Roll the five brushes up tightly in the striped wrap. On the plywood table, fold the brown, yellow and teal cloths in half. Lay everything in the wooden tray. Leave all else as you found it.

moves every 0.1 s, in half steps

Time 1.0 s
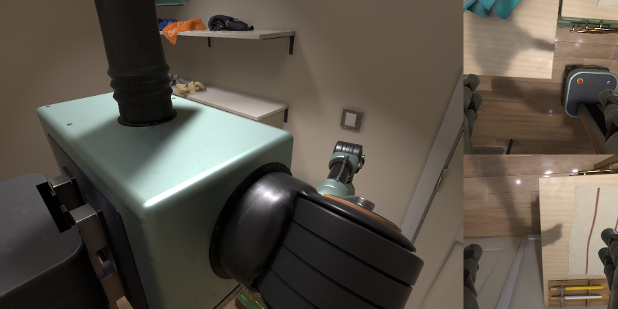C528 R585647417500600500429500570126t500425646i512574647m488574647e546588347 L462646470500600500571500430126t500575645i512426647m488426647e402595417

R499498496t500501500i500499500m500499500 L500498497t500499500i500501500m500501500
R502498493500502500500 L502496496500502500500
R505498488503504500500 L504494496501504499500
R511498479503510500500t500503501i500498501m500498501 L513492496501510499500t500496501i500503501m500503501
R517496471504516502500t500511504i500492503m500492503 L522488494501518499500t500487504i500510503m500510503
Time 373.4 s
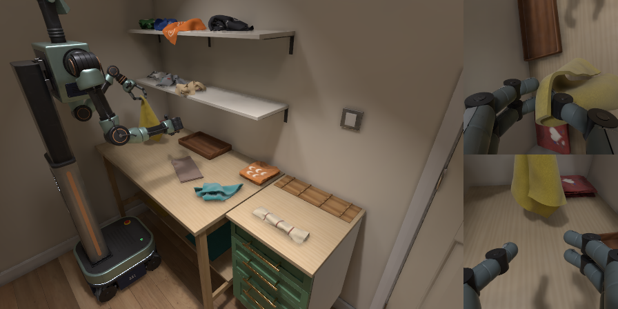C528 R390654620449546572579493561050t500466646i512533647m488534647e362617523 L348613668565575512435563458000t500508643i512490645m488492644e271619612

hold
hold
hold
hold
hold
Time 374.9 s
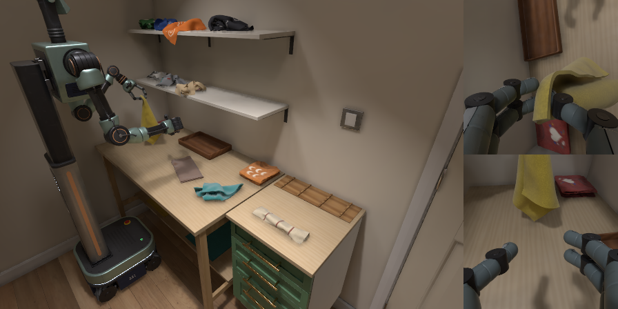C528 R390653619449546572579493561050t500466646i512533647m488534647e362617523 L348613668565575512435563458000t500508643i512490645m488492644e271619612

hold
hold
hold
hold
hold
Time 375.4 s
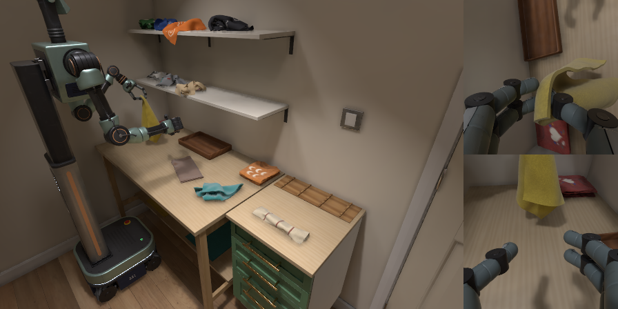C528 R390653619449546572579493561050t500466646i512533647m488534647e362617523 L348613668565575512435563458000t500508643i512490645m488492644e271619612

hold
hold
hold
hold
hold
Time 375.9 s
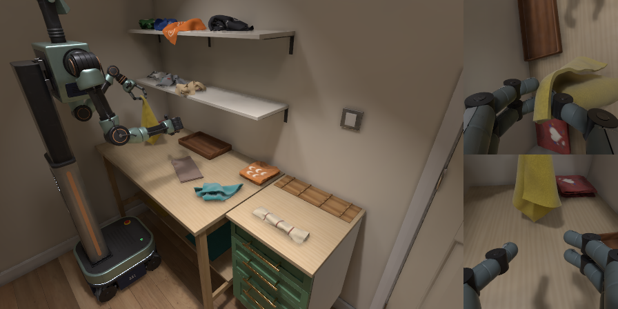C528 R390653619449546572579493561050t500466646i512533647m488534647e362617523 L348613668565575512435563458000t500508643i512490645m488492644e271619612

hold
hold
hold
hold
hold
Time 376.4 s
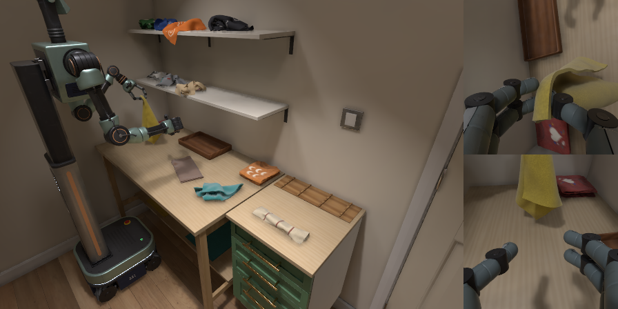C528 R390653619449546572579493561050t500466646i512533647m488534647e362617523 L348613668565575512435563458000t500508643i512490645m488492644e271619612

hold
hold
hold
hold
hold
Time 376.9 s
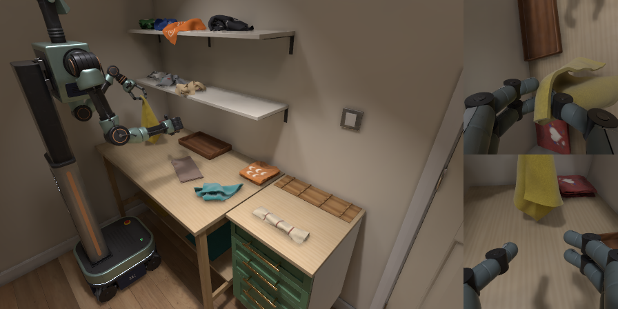C528 R390653619449546572579493561050t500466646i512533647m488534647e362617523 L348613668565575512435563458000t500508643i512490645m488492644e271619612

hold
hold
hold
hold
hold
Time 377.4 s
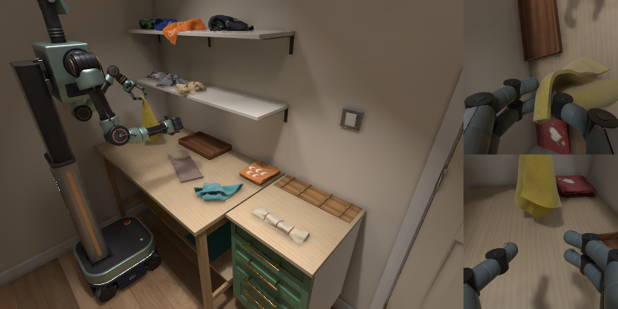C528 R390653619449546572579493561050t500466646i512533647m488534647e362617523 L348613668565575512435563458000t500508643i512490645m488492644e271619612

hold
hold
hold
hold
hold
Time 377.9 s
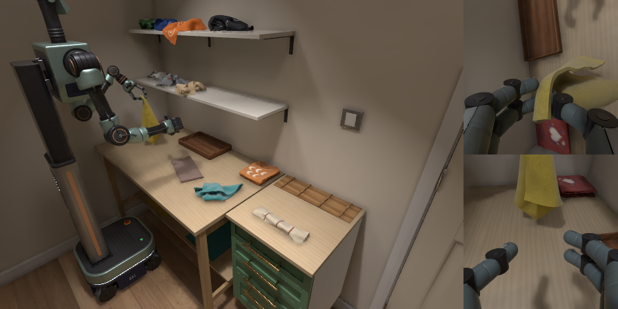C528 R390653619449546572579493561050t500466646i512533647m488534647e362617523 L348613668565575512435563458000t500508643i512490645m488492644e271619612

hold
hold
hold
hold
hold
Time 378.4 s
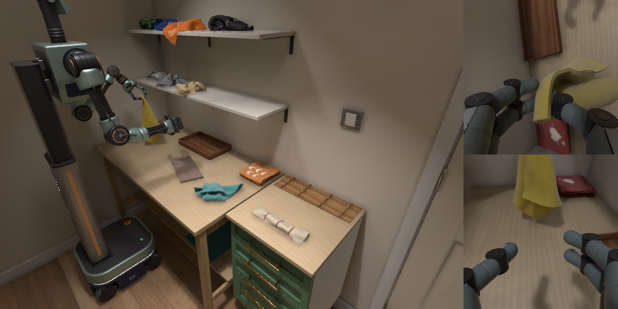C528 R390653619449546572579493561050t500466646i512533647m488534647e362617523 L348613668565575512435563458000t500508643i512490645m488492644e271619612

hold
hold
hold
hold
hold
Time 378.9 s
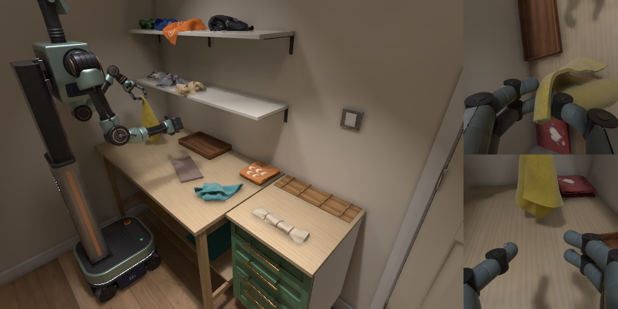C528 R390653619449546572579493561050t500466646i512533647m488534647e362617523 L348613668565575512435563458000t500508643i512490645m488492644e271619612

hold
hold
hold
hold
hold
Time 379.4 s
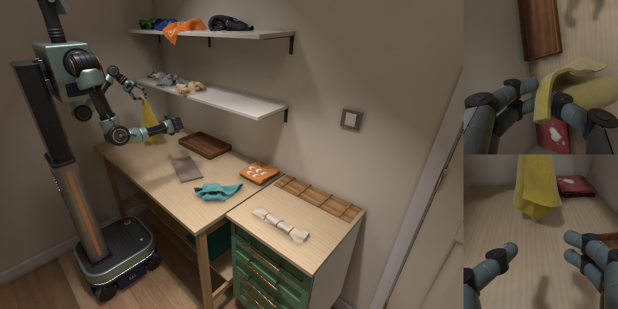C528 R390653619449546572579493561050t500466646i512533647m488534647e362617523 L348613668565575512435563458000t500508643i512490645m488492644e271619612

hold
hold
hold
hold
hold
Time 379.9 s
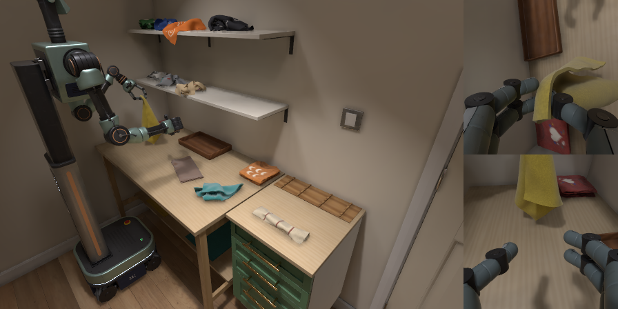C528 R390653619449546572579493561050t500466646i512533647m488534647e362617523 L348613668565575512435563458000t500508643i512490645m488492644e271619612

hold
hold
hold
hold
hold
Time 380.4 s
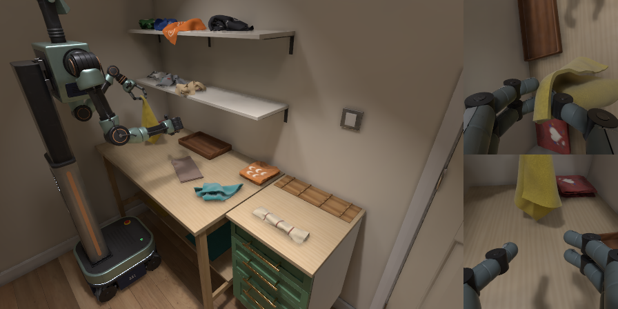C528 R390653619449546572579493561050t500466646i512533647m488534647e362617523 L348613668565575512435563458000t500508643i512490645m488492644e271619612

hold
hold
hold
hold
hold
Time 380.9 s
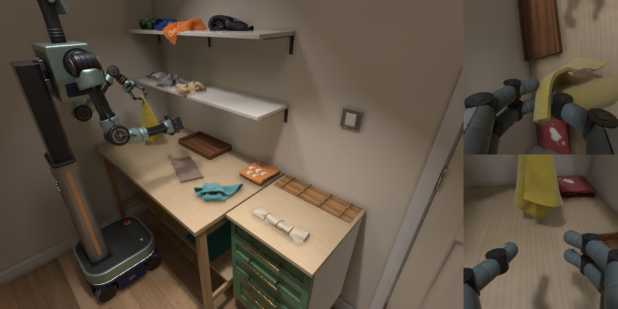C528 R390653619449546572579493561050t500466646i512533647m488534647e362617523 L348613668565575512435563458000t500508643i512490645m488492644e271619612

hold
hold
hold
hold
hold
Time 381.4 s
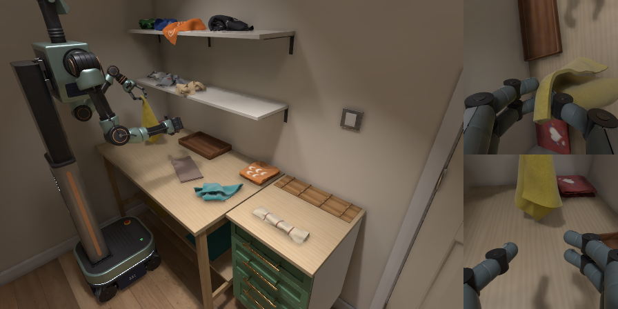C528 R390653619449546572579493561050t500466646i512533647m488534647e362617523 L348613668565575512435563458000t500508643i512490645m488492644e271619612

hold
R497498500 L499498499497498500500
R496500501 L500498497494494500500
R497500503501500501500 L500496497492492500500
R496500504 L500496494489490499500
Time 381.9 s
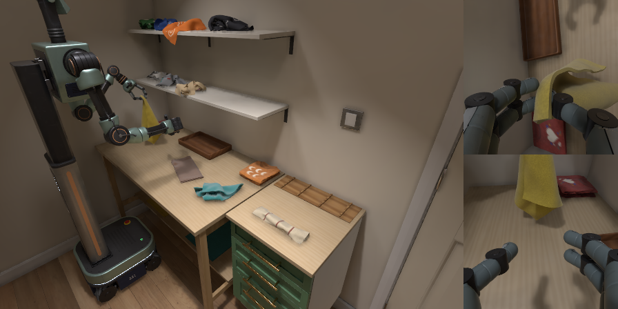C528 R389654620449546572579493561050t500466646i512533647m488534647e362617524 L349613667565575511437562453000t500508643i512490645m488492644e272619612

R496498504501500501500 L500496494485488498500
R496500504501502501500 L502496493482488498500
R494500505503502500500 L502496493480486499500
R491500505504500502500 L502496493482486500500
R493500504503500503500 L502496493483486499500
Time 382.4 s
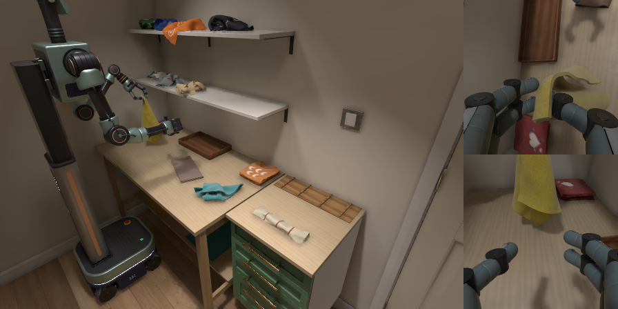C528 R389654621449544574580493560050t500466646i512533647m488534647e361618525 L350613666565576507443554438000t500508643i512490645m488492644e274618613

R496500504 L502496493482486498500
R494500505501502501500 L502496493480486499500
R494500505 L502496493480486499500
R494500505504500502500 L503496495482484498500
R494498505 L503496495482484498500
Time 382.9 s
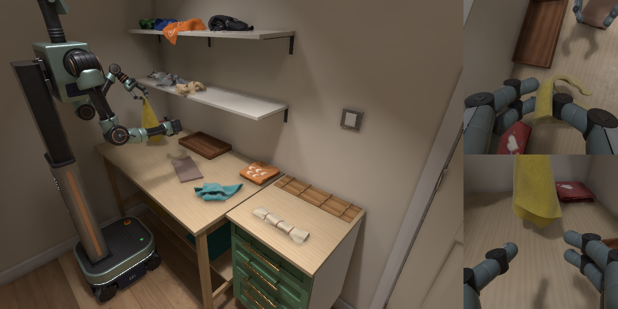C528 R387654623448541575580493559050t500466646i512533647m488534647e360618526 L351612664565576503455541421000t500508643i512490645m488492644e275618615

R496500504501502501500 L502496493480486499500
R496500504501502501500 L502496493480486499500
R493500504503500503500 L500496494482486498500
R494498505 L502496493482486498500
R494500505503500500500 L502496493482486500500
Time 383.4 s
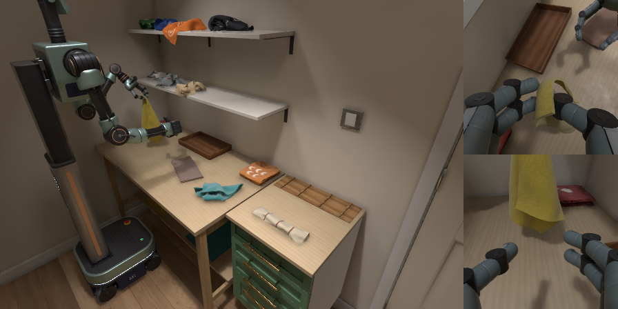C528 R386655625448539576581494559050t500466646i512533647m488534647e359618527 L352612662566575498467526409000t500508643i512490645m488492644e274618617

R494500505503502500500 L502496493482486500500
R496500504501502501500 L502496493482486498500
R496500504501500501500 L502496493482484498500
R494500505503500503500 L500496494482486498500
R494500505 L502496493482486498500
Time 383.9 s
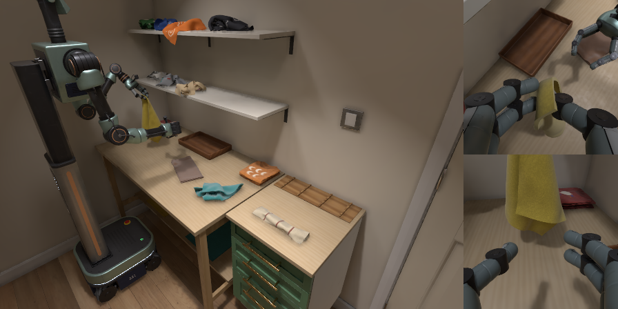C528 R385655626448536577581494558050t500466646i512533647m488534647e358618528 L353611661567574494480510402000t500508643i512490645m488492644e274618618

R496498504503502500500 L502496493480486499500
R496498504503502500500 L502496493480486499500
R493500504503500503500 L502496493483486499500
R494500505 L502496493483484499500
R494500505503500500500 L502496493482484498500
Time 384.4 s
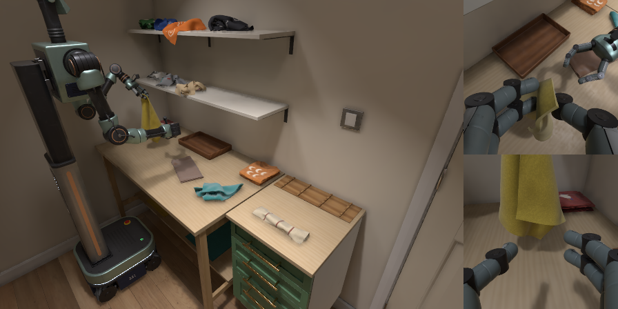C528 R384656628448534578582494557050t500466646i512533647m488534647e357618529 L354610659569572491494493400000t500508643i512490645m488493644e274619618

R494500505503502500500 L502496493480486499500
R493500504501502501500 L500498492480486499500
R496500504501500501500 L500498492483486499500
R496500504503500503500 L502496493485488498500
L502496496487490498500
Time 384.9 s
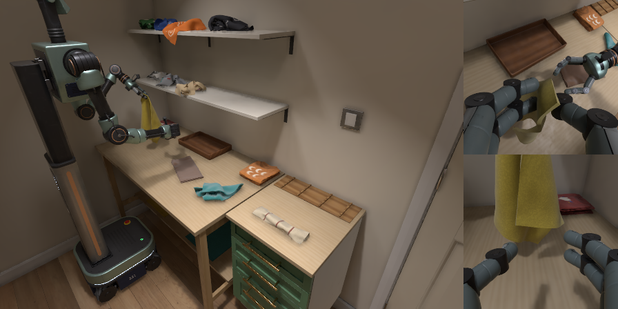C528 R383656629448531579582494557050t500466646i512533647m488534647e357619531 L355610657572569488507476403000t500508643i512490645m488493644e273619617

R496500501 L500498497492492500500
R497498503 L499498496494494500500
L499496496496498498500
R497498500
hold
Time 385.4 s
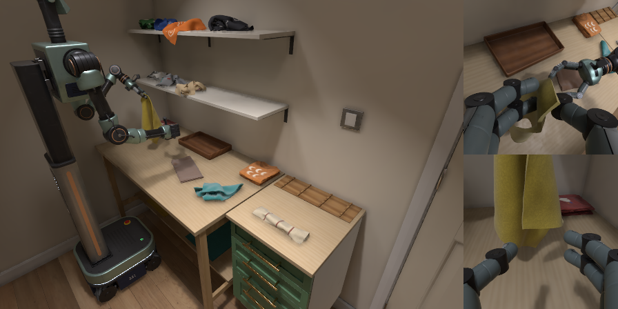C528 R383656630448531579582494557050t500466646i512533647m488534647e357619531 L356610657573568487511470405000t500508643i512490645m488493644e272619617

L497498500500500500500
hold
hold
hold
hold
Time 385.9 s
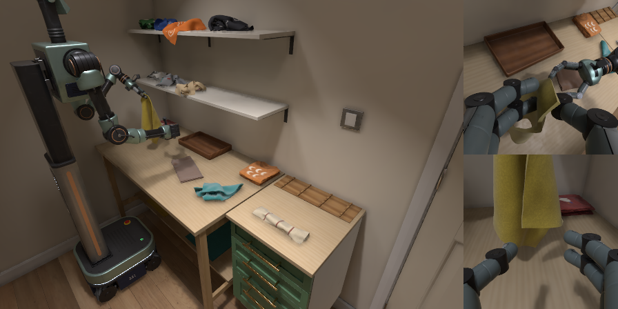C528 R383656630448531579582494557050t500466646i512533647m488534647e356619531 L356610657573568487511470405000t500508643i512490645m488493644e272619617

hold
hold
hold
hold
hold
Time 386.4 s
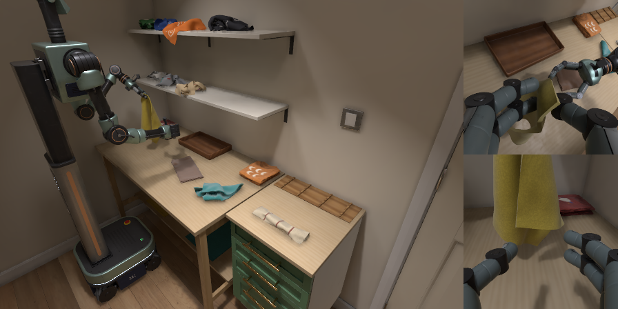C528 R383656630448531579582494557050t500466646i512533647m488534647e356619531 L356610657573568487511470405000t500508643i512490645m488493644e272619617

R499498499
hold
hold
hold
hold
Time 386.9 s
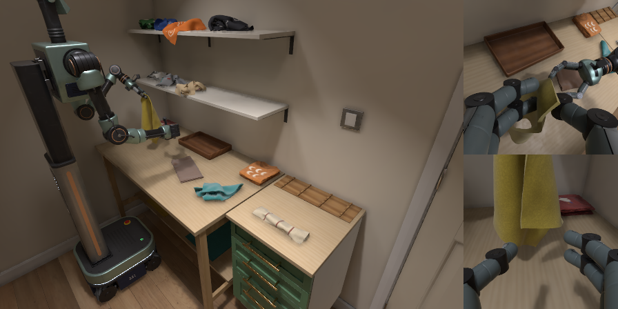C528 R383656630448531579582494557050t500466646i512533647m488534647e356619531 L356610657573568487511470405000t500508643i512490645m488493644e272619617

hold
hold
hold
hold
hold
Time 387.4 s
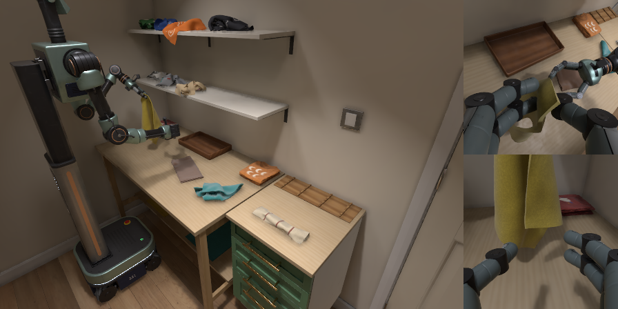C528 R383656630448531579582494557050t500466646i512533647m488534647e356619531 L356610657573568487511470405000t500508643i512490645m488493644e272619617

hold
hold
hold
hold
hold
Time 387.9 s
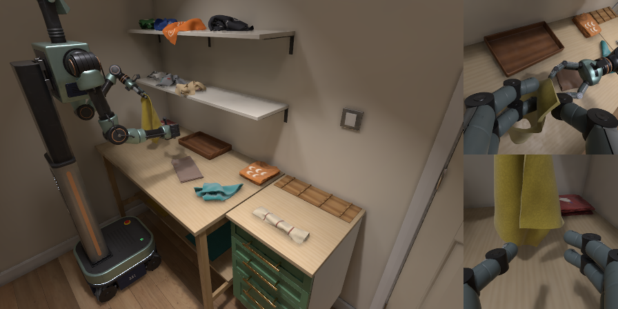C528 R383656630448531579582494557050t500466646i512533647m488534647e356619531 L356610657573568487511470405000t500508643i512490645m488493644e272619617

hold
hold
hold
hold
hold
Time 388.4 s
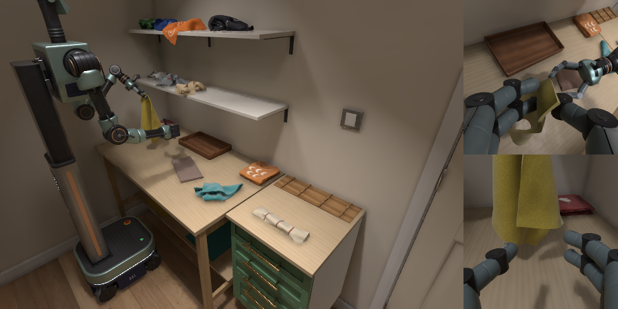C528 R383656630448531579582494557050t500466646i512533647m488534647e356619531 L356610657573568487511470405000t500508643i512490645m488493644e272619617

hold
hold
hold
hold
hold
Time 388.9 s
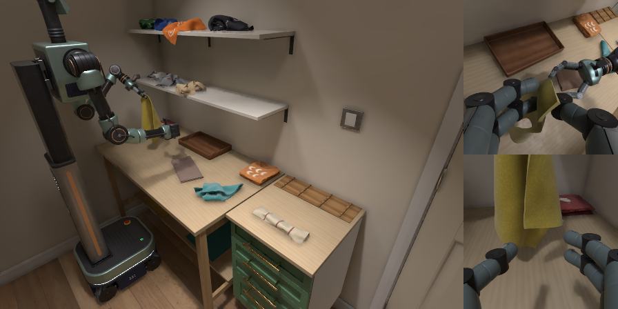C528 R383656630448531579582494557050t500466646i512533647m488534647e356619531 L356610657573568487511470405000t500508643i512490645m488493644e272619617

hold
hold
hold
hold
hold
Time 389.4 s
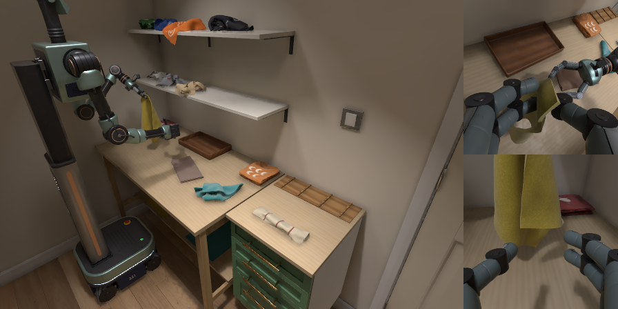C528 R383656630448531579582494557050t500466646i512533647m488534647e356619531 L356610657573568487511470405000t500508643i512490645m488493644e272619617

hold
hold
hold
hold
hold
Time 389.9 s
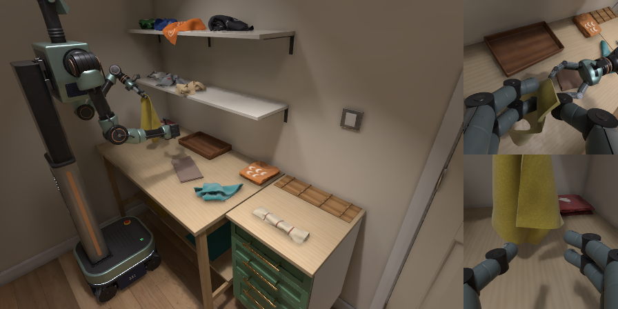C528 R383656630448531579582494557050t500466646i512533647m488534647e356619531 L356610657573568487511470405000t500508643i512490645m488493644e272619617

hold
R494498500501504501500m500499500
R489498499501508501500t500501500i500499500
R477500499501512501500m500498500
R467500500501516501500
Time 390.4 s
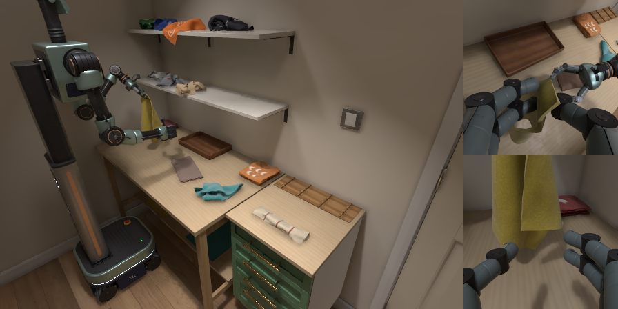C528 R380656630453530583586495551049t500466646i512533647m488533647e352619529 L356610657572568487511470405000t500508643i512490645m488493644e272619617

R466500501503518503500t500504499i500496499m500496499
R464500502501518504500t500501500i500499500m500499500
R464502502501520504500t500504499i500496499m500496499
R467502502501520504500t500500501i500499500m500499500
R467500502500518503500
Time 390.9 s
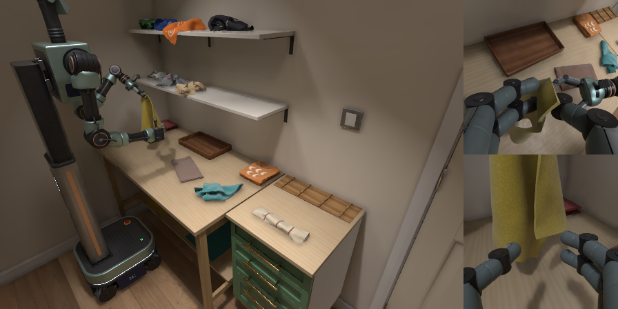C528 R371657631468528590594498534043t500469645i512529646m488530646e337619525 L356610657573568487511470405000t500508643i512490645m488493644e272619617

R466500501501518501500t500500501
R466502501503518503500t500501500
R467500502501518504500
R474498501500514503500
R484500501500508500500
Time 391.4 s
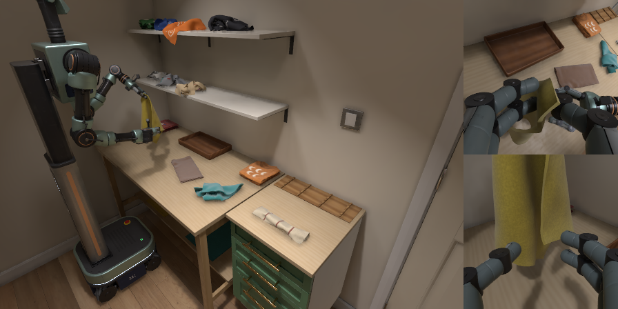C528 R364657632481527594598500520043t500470646i512530646m488530647e322617524 L355610657573568487511470405000t500508643i512490645m488493644e272619617

R493500498500504500500
hold
R499498499 L500498497
hold
hold
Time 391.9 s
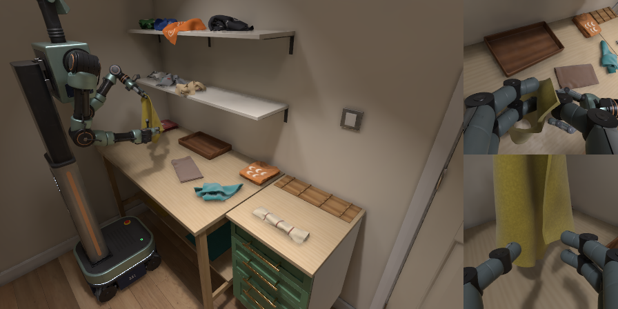C528 R364657632482527595598500519043t500470646i512530646m488530647e320616524 L356610657573568487511470405000t500508643i512490645m488493644e272619617

hold
hold
hold
hold
hold
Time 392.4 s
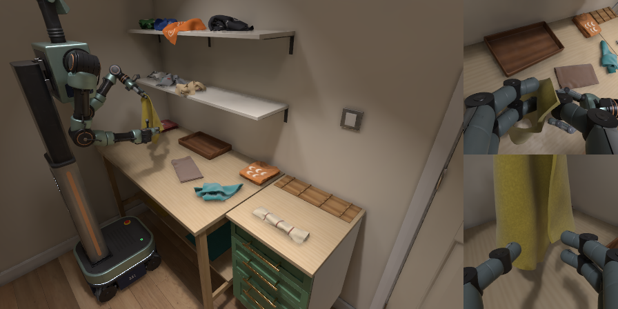C528 R363657632482527595598500519043t500470646i512530646m488530647e320616524 L356610657573568487511470405000t500508643i512490645m488493644e272619617

hold
hold
hold
hold
hold
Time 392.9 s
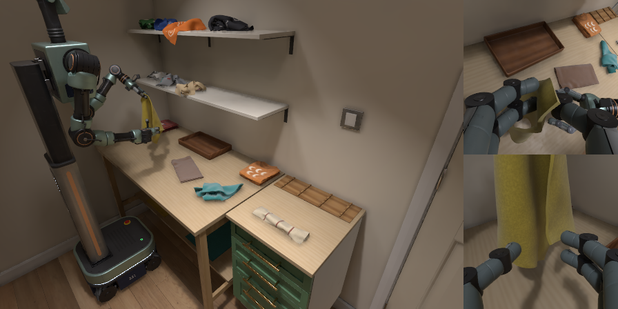C528 R363657632482527595598500519043t500470646i512530646m488530647e320616524 L356610657573568487511470405000t500508643i512490645m488493644e272619617

hold
hold
hold
hold
hold
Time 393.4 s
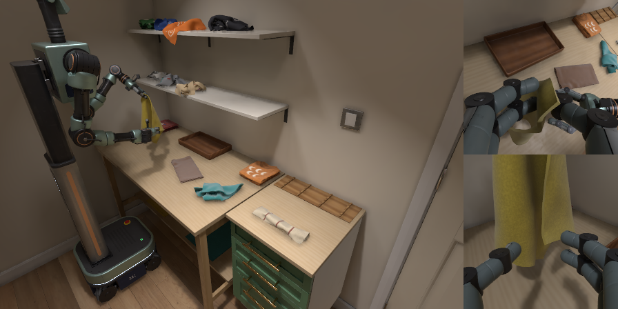C528 R364657632482527595598500519043t500470646i512530646m488530647e320616524 L356610657573568487511470405000t500508643i512490645m488493644e272619617

hold
hold
hold
hold
hold
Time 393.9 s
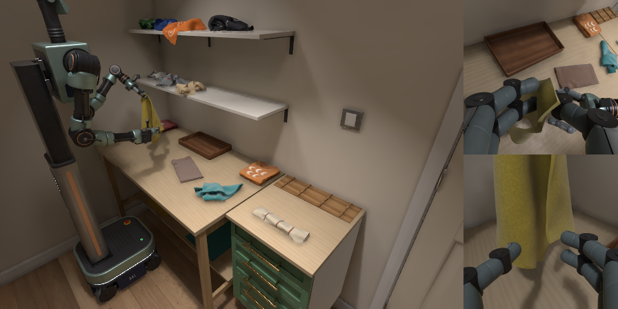C528 R364657632482527595598500519043t500470646i512530646m488530647e320616524 L356610657573568487511470405000t500508643i512490645m488493644e272619617

hold
hold
hold
hold
hold
hold
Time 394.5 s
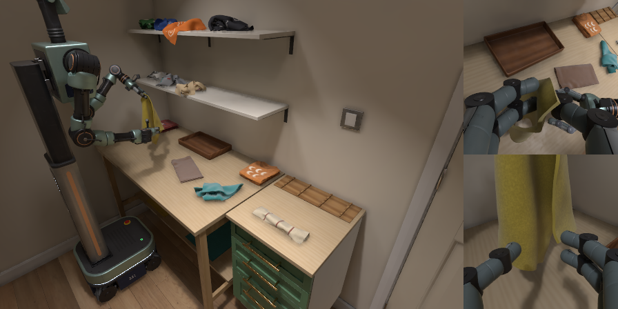C528 R364657632482527595598500519043t500470646i512530646m488530647e320616524 L356610657573568487511470405000t500508643i512490645m488493644e272619617

hold
hold
hold
hold
hold
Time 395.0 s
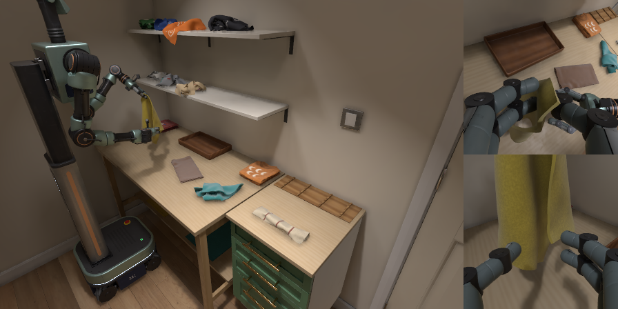C528 R364657632482527595598500519043t500470646i512530646m488530647e320616524 L356610657573568487511470405000t500508643i512490645m488493644e272619617

hold
hold
hold
hold
hold
